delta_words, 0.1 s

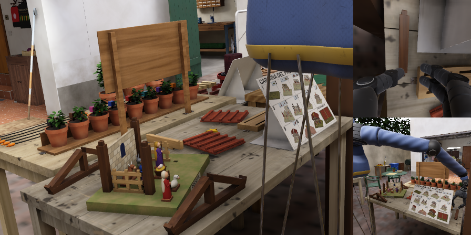R 512 479 1892, -12 97 -21, -66 -24 -72, 33, tips 0 -28 176, 15 27 178, -15 27 178. Base. Camera 554, -2 26 96, 100 9 0

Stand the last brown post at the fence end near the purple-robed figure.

R right 9 down 12 away 9 tipaway 1 open 1t500500500i500500500m500501500 B500500500
